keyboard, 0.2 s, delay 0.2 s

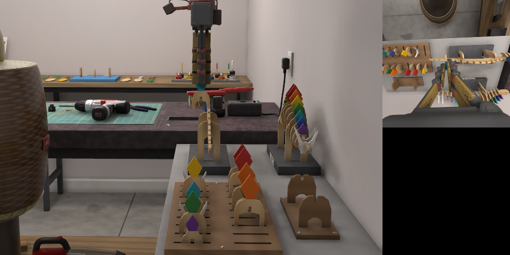R 25 144 1389, 0 100 -1, 2 1 100, 5. Camera 382, 0 19 98, 100 0 0

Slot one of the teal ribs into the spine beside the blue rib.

> d5 r4 w46 x5
